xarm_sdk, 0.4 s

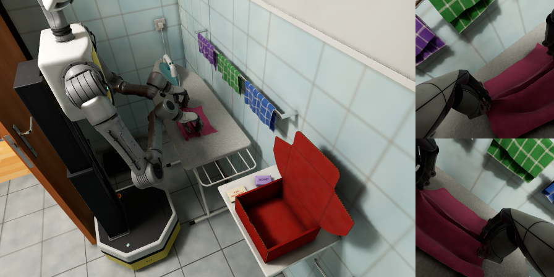R 471 -73 53, 9 0 -100, 100 -1 9, 21, tips 16 32 134, 25 69 136, 7 69 136, -11 70 131. L 483 137 64, 5 0 -100, -100 0 -5, 0, tips 18 -48 132, 25 -61 135, 6 -60 134, -11 -57 131. Base. Camera 183 -1079 999, 24 67 -70, 92 -39 -6
right.set_servo_cartesian([470.8, -72.9, 53.3, 174.7, 0.1, 89.4])
right.set_gripper_position(169)
right.move_thumb(15.5, 32.2, 134.5)
right.move_index(24.7, 69.0, 135.6)
right.move_middle(7.0, 69.0, 135.5)
right.move_ring(-11.4, 69.8, 131.5)
left.set_servo_cartesian([483.5, 136.9, 64.4, -177.0, 0.0, -90.2])
left.set_gripper_position(0)
left.move_thumb(18.3, -48.3, 132.1)
left.move_index(25.0, -61.3, 135.2)
left.move_middle(5.7, -60.1, 134.2)
left.move_ring(-11.0, -56.8, 131.3)
base.move(0.0, 0.0, 0.0)

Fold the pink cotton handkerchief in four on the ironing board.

right.set_servo_cartesian([469.2, -72.0, 45.1, 174.3, 0.1, 89.4])
right.set_gripper_position(252)
right.move_thumb(14.5, 27.0, 134.5)
right.move_index(24.7, 74.2, 135.6)
right.move_middle(6.0, 74.3, 135.5)
right.move_ring(-11.5, 73.9, 131.5)
left.set_servo_cartesian([483.6, 137.0, 64.2, -177.0, 0.0, -90.2])
left.move_thumb(19.5, -61.9, 125.9)
left.move_index(23.0, -50.4, 131.0)
left.move_middle(5.7, -57.5, 132.8)
left.move_ring(-11.0, -56.6, 131.3)
base.move(0.0, 0.2, 0.0)
